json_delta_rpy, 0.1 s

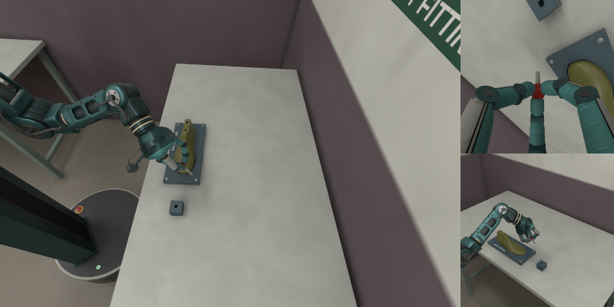R 457 -339 154, 33 -28 -90, 24 95 -21, 10, tips 0 -12 150, 12 7 151, -12 7 151. Base. Camera 358 -697 724, 36 44 -82, 81 -58 4

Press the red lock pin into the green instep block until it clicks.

{"arm": {"position": {"x": 15.1, "y": 21.0, "z": 6.2}, "rotation": {"roll": -1.9, "pitch": 0.4, "yaw": 4.7}, "grip": 0.23}}
